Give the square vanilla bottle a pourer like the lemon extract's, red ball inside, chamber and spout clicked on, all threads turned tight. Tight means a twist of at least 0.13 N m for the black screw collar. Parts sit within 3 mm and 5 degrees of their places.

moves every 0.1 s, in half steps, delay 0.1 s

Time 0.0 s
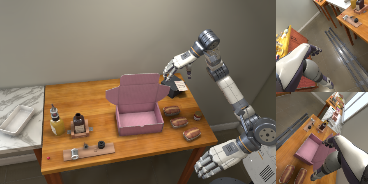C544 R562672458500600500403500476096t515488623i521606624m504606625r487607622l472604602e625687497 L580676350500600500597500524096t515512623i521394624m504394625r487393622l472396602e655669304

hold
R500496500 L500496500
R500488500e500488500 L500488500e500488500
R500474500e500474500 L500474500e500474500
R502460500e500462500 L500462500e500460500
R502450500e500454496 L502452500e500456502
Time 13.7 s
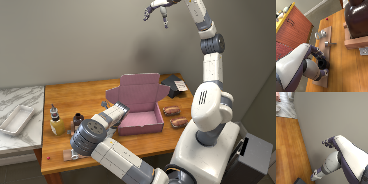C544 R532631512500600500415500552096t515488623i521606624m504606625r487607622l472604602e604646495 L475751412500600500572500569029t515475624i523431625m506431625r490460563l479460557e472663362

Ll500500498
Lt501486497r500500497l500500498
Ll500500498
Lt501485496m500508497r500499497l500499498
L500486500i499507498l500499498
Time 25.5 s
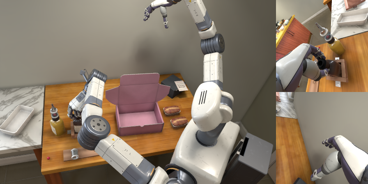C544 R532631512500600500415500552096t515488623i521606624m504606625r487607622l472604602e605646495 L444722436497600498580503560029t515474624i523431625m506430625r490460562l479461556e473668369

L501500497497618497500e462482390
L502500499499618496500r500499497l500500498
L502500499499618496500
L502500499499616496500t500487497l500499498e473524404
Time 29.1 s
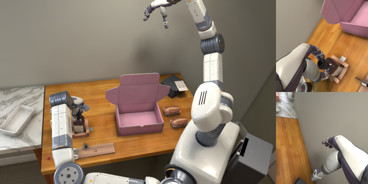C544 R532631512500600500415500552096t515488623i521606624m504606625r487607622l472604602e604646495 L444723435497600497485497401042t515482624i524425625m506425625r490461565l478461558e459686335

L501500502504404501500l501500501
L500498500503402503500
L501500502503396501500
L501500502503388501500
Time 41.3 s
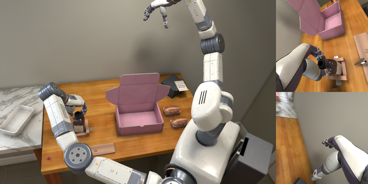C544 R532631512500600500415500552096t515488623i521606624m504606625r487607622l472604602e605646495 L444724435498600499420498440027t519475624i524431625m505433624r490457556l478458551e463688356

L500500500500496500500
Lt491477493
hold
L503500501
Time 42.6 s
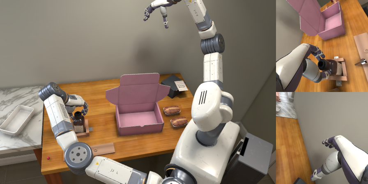C544 R532631512500600500415500552096t515488623i521606624m504606625r487607622l472604602e605646495 L444723436498600499421498439043t517483624i524425625m506425624r490457559l478460553e463687356

L500486500m500499501r500503504l500500502
L500462500t499499500r500502503l500500502
L500432500500498500500r500500502
L501406502500496500500r500500502l500500502
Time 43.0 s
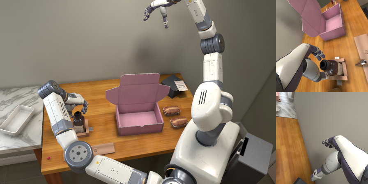C544 R532631512500600500415500552096t515488623i521606624m504606625r487607622l472604602e605646495 L444719435499600499421498439043t515483625i524425626m506424625r490460564l478461557e464686356

L495396493500494500500l500500502
L486394477500490500500r500500502
L468414452500486500500l501500502
L448442425500484500500
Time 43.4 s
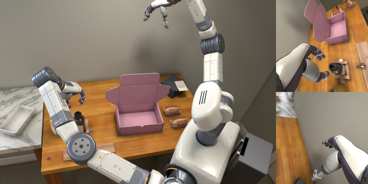C544 R532631512500600500415500552096t515488623i521606624m504606625r487607622l472604602e605646495 L442698433499600499424499435043t515483624i524425626m506424625r490460566l478461559e466676358

L434472407500482500500
L429490400500482500500e479494429
L430498402500484500500e485496433
L432502401500484500500e486498441
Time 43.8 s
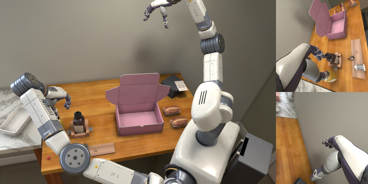C544 R532631512500600500415500552096t515488623i521606624m504606625r487607622l472604602e605646495 L429693415499600500432499426043t515483624i524425626m506424625r490460566l479461560e463673347

L435516406499484498500e492508446
L438538414500484500500
L448568429500486500500
L465594453500488500500
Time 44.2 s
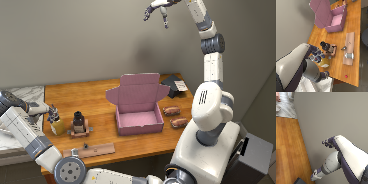C544 R533631512500600500415500552096t515488623i521606624m504606625r487607622l472604602e605646495 L418696398499600500440499420043t515483624i524425626m506424625r490460566l479461560e461674335

L483614476
L495618491500496500500
L499614498500496500500e496554470
L500606500500496500500
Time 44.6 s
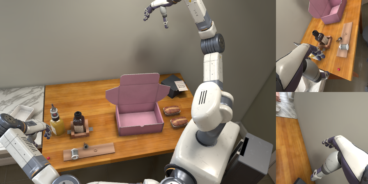C544 R532631512500600500415500552096t515488623i521606624m504606625r487607622l472604602e605646495 L413720392499600500445499417043t515483624i524425626m506424625r490460566l479461560e459686326

L500592500500496500500
L499578498
L500560500
L500544500
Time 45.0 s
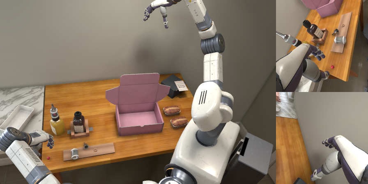C544 R532631512500600500415500552096t515488623i521606624m504606625r487607622l472604602e605646495 L413737391500600499447499415043t515483624i524425626m506424625r490460566l479461560e459695322

L500526500500498500500
L500512500
hold
L500500500
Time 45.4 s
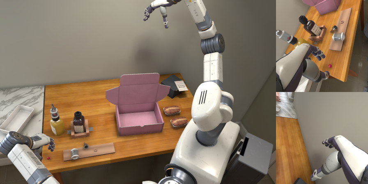C544 R532631512500600500415500552096t515488623i521606624m504606625r487607622l472604602e605646495 L413742392500600499448499415043t515483624i524425626m506424625r490460566l479461560e459699322

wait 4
L499498498
hold
hold
hold
L500520500t500495500i500506500m500505500
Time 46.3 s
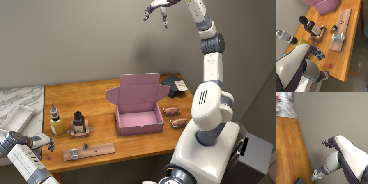C544 R532631512500600500415500552096t515488623i521606624m504606625r487607622l472604602e605646495 L413742391500600499448499415043t515483624i524425626m506424625r490460566l479461560e459698322

L500538500
L502548499t500495500i500506500m500505500e504516494
L500542500t500495500i500505500m500505500
L500534500502500499500t500496500m500505500
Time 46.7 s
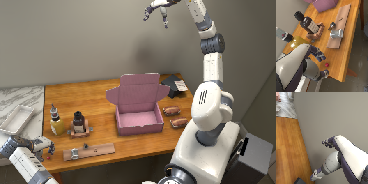C544 R532631512500600500415500552096t515488623i521606624m504606625r487607622l472604602e605646495 L413749391500600499448499415032t515478624i524431626m506429625r490460566l479461560e459701322

L500524500t500498500m500501500
L500512500t500494499i499504499m500503499r500500499l500500499
Lt500498500i500500499m500501500l500500499
Li500499500l500501500
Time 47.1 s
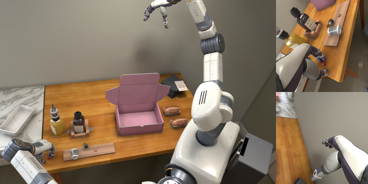C544 R532631512500600500415500552096t515488623i521606624m504606625r487607622l472604602e605646495 L413753391500600500448500415023t515473624i523436625m506433625r490460566l479461559e459703322

Ll500500501
hold
Lt500495500i500505500m500505500
Li500506500
Lt500495500i500506500m500506500
Lt500495500i500506500m500506500
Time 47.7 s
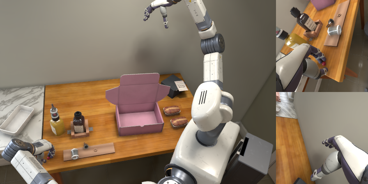C544 R532631512500600500415500552096t515488623i521606624m504606625r487607622l472604602e605646495 L413753391500600500448500415017t515470625i524437626m506437626r490460566l479461560e459703322

Lt500495500i500506500m500505500
Lt500495500i500506500m500506500
Lt500500499i500505500m500506500
L500502500t500495498i499503498m500502498l500500499
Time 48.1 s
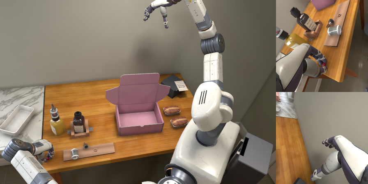C544 R532631512500600500415500552096t515488623i521606624m504606625r487607622l472604602e605646495 L413753391500600500448500415008t515466625i524443626m506443626r490460566l479461560e459703322

Lt501490497i499504498m500503498r500499498l500500498
Lt501485496i499504498m500503497r500500497l501500497
Lr500500497
Lt501488496m499505497r500500497l501499497
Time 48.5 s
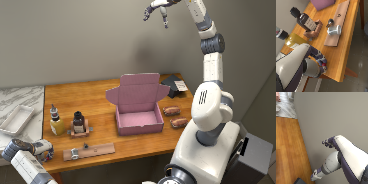C544 R532631512500600500415500552096t515488623i521606624m504606625r487607622l472604602e605646495 L413753391500600500448500415006t515465624i524444626m507444625r490460564l479461558e459703322

Lr500500497
Li498506497r500500497l500500498
Lt501490497m500505498r500500497l500500498
L500496500
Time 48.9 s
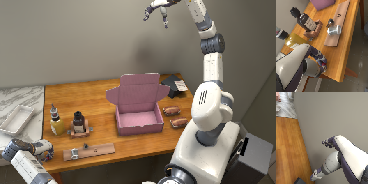C544 R532631512500600500415500552096t515488623i521606624m504606625r487607622l472604602e605646495 L413753391500600500448500415005t515464624i524444626m506444625r490460560l479460555e459703322

L500476500r500499498l500499498
L500450500
L500420500
L500400500r499499498l500499498
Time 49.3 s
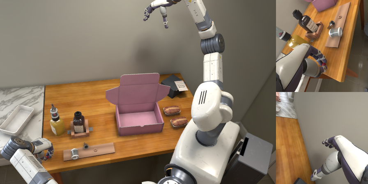C544 R532631512500600500415500552096t515488623i521606624m504606625r487607622l472604602e605646495 L413749391500600500447500415005t515464624i524444625m506444625r491459558l479459553e459701321

L500388500500502500500e498444505
L503384503e496442514
L508384512498504501500r500498499e501440521
L520392527498506501500e500444532
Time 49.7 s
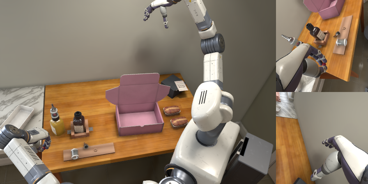C544 R532631512500600500415500552096t515488623i521606624m504606625r487607622l472604602e605646495 L413731391500600500447500415005t515464624i524444625m506444625r490459556l478459551e459692322

L536416553500510500500
L551444573500512500500
L561474589500514500500
L565492596500514500500
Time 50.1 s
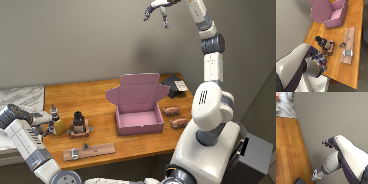C544 R532631512500600500415500552096t515488623i521606624m504606625r487607622l472604602e605646495 L420710400499600500442500419005t515464624i524444625m506444625r490457556l478458551e459683330

L565504596499514498500e507498561
L565506596499514498500e510494564
L560504587500514500500
L556506580500512500500
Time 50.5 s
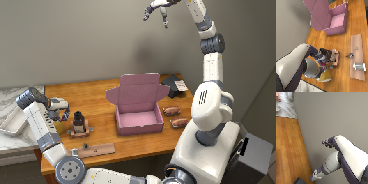C544 R532631512500600500415500552096t515488623i521606624m504606625r487607622l472604602e605646495 L431709417500600500435499424005t515464624i524444625m506444625r490457556l478458551e460682342

L546510565500510500500
L535514551502508499500
L521520531
L510524516
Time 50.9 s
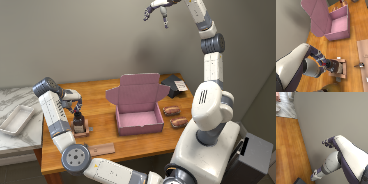C544 R532631512500600500415500552096t515488623i521606624m504606625r487607622l472604602e605646495 L442711433500600499429499430005t515464624i524444625m506444625r490457556l478458551e463683352

L503516503
hold
L500500500
hold
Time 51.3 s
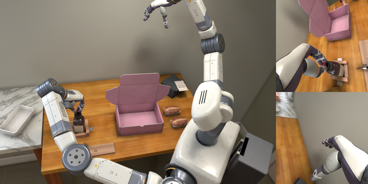C544 R532631512500600500415500552096t515488623i521606624m504606625r487607622l472604602e605646495 L444714435500600500428500430005t515464624i524444625m506444625r490457556l478458551e463685353

L500500500500502500500
hold
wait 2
L500506500
L499510498
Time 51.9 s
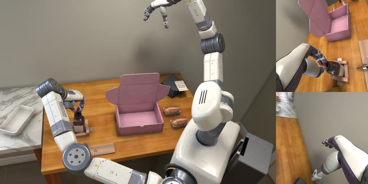C544 R532631512500600500415500552096t515488623i521606624m504606625r487607622l472604602e605646495 L444714435500600500428500431005t515464624i524444625m506444625r490457556l478458551e463685353

L497512499
L498508501
hold
L502502499
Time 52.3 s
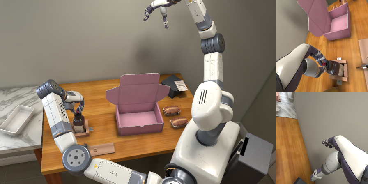C544 R532631512500600500415500552096t515488623i521606624m504606625r487607622l472604602e605646495 L443716435500600500428500431005t515464624i524444625m506444625r490457556l478458551e463686353

hold
hold
hold
Lt501494498i499503499m500502499
Lt500501500i500501500m500501500
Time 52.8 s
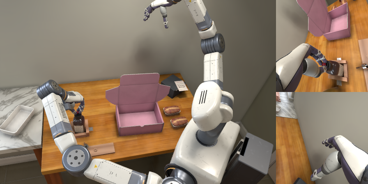C544 R532631512500600500415500552096t515488623i521606624m504606625r487607622l472604602e605646495 L444717435500600500428500431005t515464624i524444625m506444625r490457556l478458551e462686353

Lt500502500i500498500m500498500
Lt500504500i500496500m500496500
Lt500510500i501489500m500488500r500501502l500501501
Lt500518500i500479500m500479500r500504503l501503503
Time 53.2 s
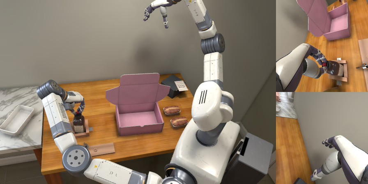C544 R532631512500600500415500552096t515488623i521606624m504606625r487607622l472604602e605646495 L444717435500600500428500431012t515467624i524441625m506441625r490457556l478459551e462686353

Lt500515500i500483500m500484500r500501505l501502505
Li499490500r500501504
Lt500503500r500500506
Lr500501505l500499503
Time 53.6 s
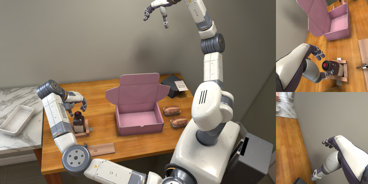C544 R532631512500600500415500552096t515488623i521606624m504606625r487607622l472604602e605646495 L444717435500600500428500431046t515483624i524422625m506423625r490459561l479461556e462686353

Lr500500504l500500504
Ll500500502
L500490494l500500501
L500474481501502502500l500500501
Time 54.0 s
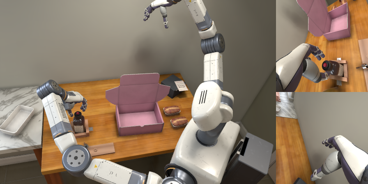C544 R532631512500600500415500552096t515488623i521606624m504606625r487607622l472604602e605646495 L444716435500600500428500431046t515484624i524422625m506423625r490460566l479461559e462686353

L501470453501508502500e490484455
L501480419503514501500
L503496393503520501500
L503506380504522501500
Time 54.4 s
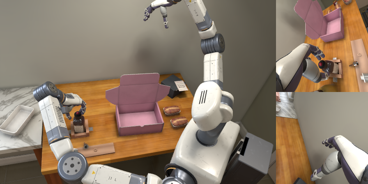C544 R533631512500600500415500552096t515488623i521606624m504606625r487607622l472604602e605646495 L444712424499600501423500436046t515484624i524422625m506423625r490460566l478461560e460684345

L503524387505526502500
L502548397505530502500e499532407
L504570420505532502500
L502584446505530502500
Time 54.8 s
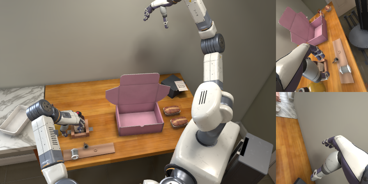C544 R532631512500600500415500552096t515488623i521606624m504606625r487607622l472604602e605646495 L444718402497600505413500451046t515484624i524422625m506423625r490460566l478461560e458690324

L501584472505526502500
L500576487503522501500
L499558496503516501500
L500544500503510501500
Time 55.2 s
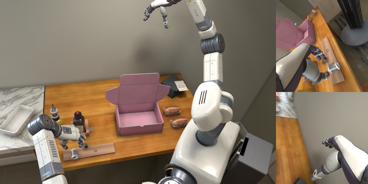C544 R532631512500600500415500552096t515488623i521606624m504606625r487607622l472604602e605646495 L444734397497600509406500467046t515484624i524422625m506423625r490460566l478461560e459698318

L500526500503506501500
L500514500500504500500e500496500
Le499492503
hold
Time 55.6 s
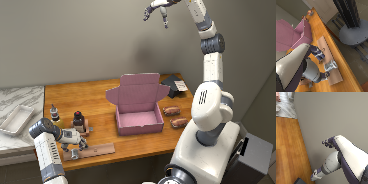C544 R532631512500600500415500552096t515488623i521606624m504606625r487607622l472604602e605646495 L444739397497599510404500471046t515484624i524422625m506423625r490460566l478461560e459700319

hold
L500516500t500498500i500501500
L500534500t501494500i500503500m500502500r500500499l501500499
L500544500t500499500i500501500m500501500r500500501l501500500
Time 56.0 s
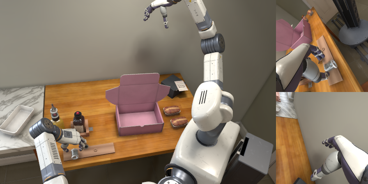C544 R532631512500600500415500552096t515488623i521606624m504606625r487607622l472604602e605646495 L445741397497599510404500471045t515483624i524423625m506423625r490460566l478461560e459700319

L500540500
L500532500r500500501
L500524500
hold
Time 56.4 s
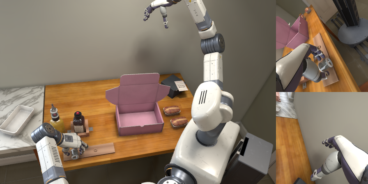C544 R532631512500600500415500552096t515488623i521606624m504606625r487607622l472604602e605646495 L444748397497599510404500471044t515482624i524424625m506424625r490460566l479461560e460704319

L500506500
hold
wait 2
Lt500495500i500505500m500505500
hold
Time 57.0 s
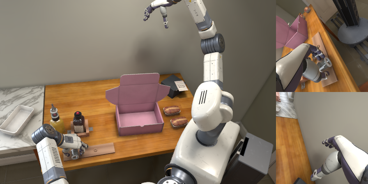C544 R532631512500600500415500552096t515488623i521606624m504606625r487607622l472604602e605646495 L444749397497599510404500471044t515483624i524423625m506424625r490460566l479461560e460705319

Lt500495500i500505500m500505500
Lt500495500i500505500m500505500
Lt500496500i500505500m500505500
Lt500496500i500506500m500505500
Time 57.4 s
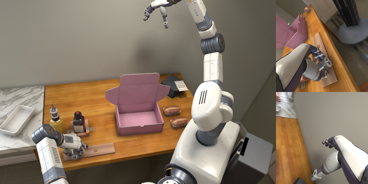C544 R532631512500600500415500552096t515488623i521606624m504606625r487607622l472604602e605646495 L444749397497599510404500471032t515477625i524430626m506430625r490460566l479461560e460705319

Lt500496499i500502499m500502499
Lt501485496i499506498m500505498r500500497l500500498
L500500500t502475492i499510497m500509496
Lt503474492i498512497m500511496r500500497l500500497
